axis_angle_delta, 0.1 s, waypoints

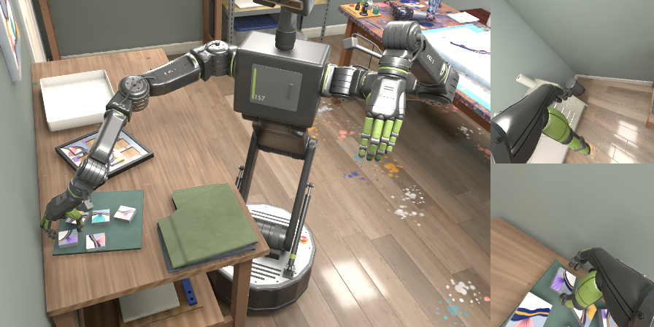R 658 -461 851, 0 1 -100, 56 -83 0, 57, tips 15 11 124, 24 83 125, 6 83 125, -10 40 66, -21 39 60. L 498 298 1294, 0 0 -100, -100 0 0, 96, tips 15 12 123, 21 -106 124, 4 -106 125, -13 -107 122, -28 -104 102. Base. Camera 1339 241 1871, -74 -19 -65, -30 95 6

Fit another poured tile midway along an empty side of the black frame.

right position: 0.0 0.0 -0.1; rotation: 0.35 -0.13 -0.93 1.0; gripper: 5.7; thumb: 0.0 0.0 0.0; index: 0.0 -0.1 0.0; middle: 0.1 0.0 0.0; little: 0.0 0.0 0.0
left position: -0.1 -0.1 0.1; rotation: -0.20 -0.98 -0.04 0.1
base: 0.0 0.0 0.0
